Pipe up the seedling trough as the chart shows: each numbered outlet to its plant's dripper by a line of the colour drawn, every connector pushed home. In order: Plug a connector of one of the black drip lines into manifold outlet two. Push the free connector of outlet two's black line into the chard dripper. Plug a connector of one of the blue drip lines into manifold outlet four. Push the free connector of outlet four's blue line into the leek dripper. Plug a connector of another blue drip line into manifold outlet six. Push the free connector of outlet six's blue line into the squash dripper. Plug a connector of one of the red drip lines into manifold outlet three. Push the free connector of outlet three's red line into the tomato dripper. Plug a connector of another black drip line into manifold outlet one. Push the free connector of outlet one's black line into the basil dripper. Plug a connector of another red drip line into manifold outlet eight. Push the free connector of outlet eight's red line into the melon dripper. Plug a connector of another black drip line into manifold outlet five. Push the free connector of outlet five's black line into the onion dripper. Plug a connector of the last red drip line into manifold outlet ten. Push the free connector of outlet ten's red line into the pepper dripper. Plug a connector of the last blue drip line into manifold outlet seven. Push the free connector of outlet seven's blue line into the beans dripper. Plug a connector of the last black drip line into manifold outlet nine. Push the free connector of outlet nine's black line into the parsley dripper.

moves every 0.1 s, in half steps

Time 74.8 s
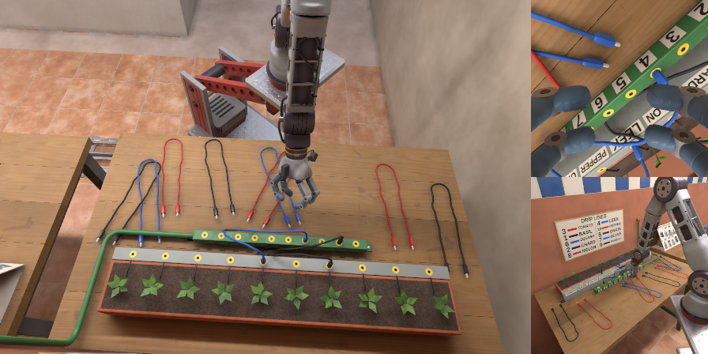C561 R522710346500586448575466444040t519472631i518528631m482528631r482472630e523569416

R508510507526452528500
R507508506521460521500
R506510504522462519500
R509512505527452521500
R509516505532440523500
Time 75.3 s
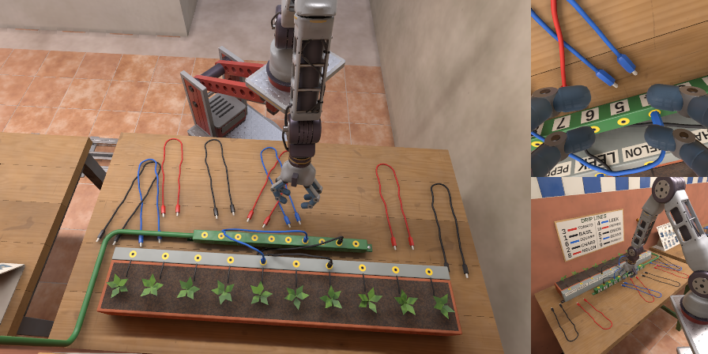C561 R524713348499595468596492475040t519472631i518528631m482528631r482472630e524569414

R508518503535432519500
R507522501535432515500
R506524499533436509500
R504526498531446506500
R502526499523464503500
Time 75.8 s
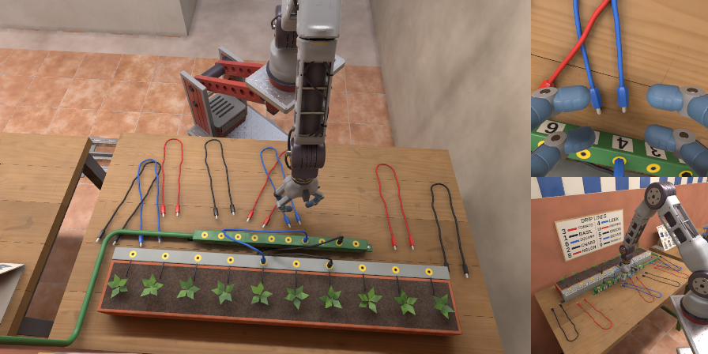C561 R526719349500600497596501528040t519472631i518528631m482528631r482472630e525576405

R504524498513482500500
R503514501
hold
hold
hold
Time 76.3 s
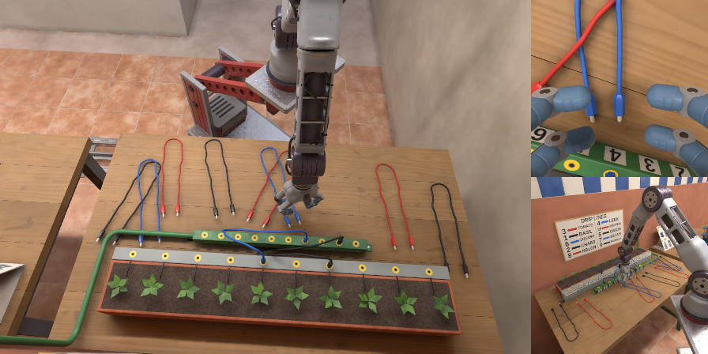C561 R526722350500600500595500532040t519472631i518528631m482528631r482472630e526579402

R492498502500508500500
R484494503500518500500
R472488506500534500500
R467484509500550500500
R462484509500564500500
